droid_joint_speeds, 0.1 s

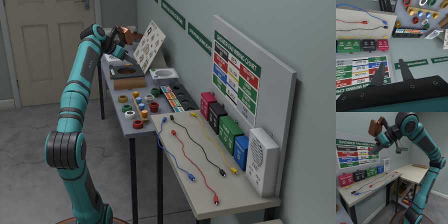R joints -78 -32 102 -39 74 49, 266 305 352, 69 36 -62, -46 89 0, 38. Camera 137 -1502 1019, 14 88 -46, 99 -16 0

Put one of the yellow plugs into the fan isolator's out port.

[0.67, -0.05, 0.24, 0.75, -0.71, -0.97, 0.62]
